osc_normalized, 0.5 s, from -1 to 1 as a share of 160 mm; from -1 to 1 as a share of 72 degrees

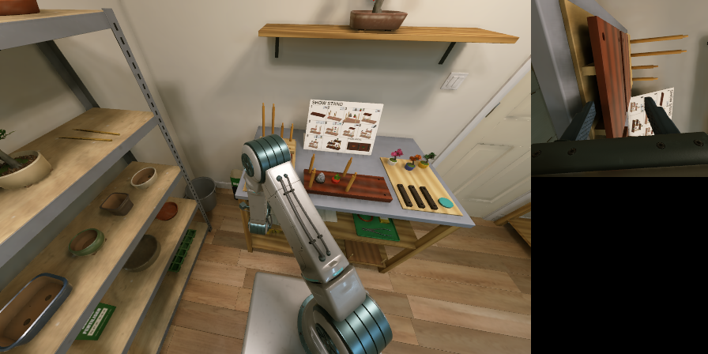R 551 236 56, 98 -1 -18, 18 0 98, 68. Base. Camera 3 162 721, 68 10 -73, 15 -99 0

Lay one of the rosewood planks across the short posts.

[0.181, -0.001, -0.005, 0.000, 0.000, 0.000, -0.23, 0.000, 0.000, 0.000]
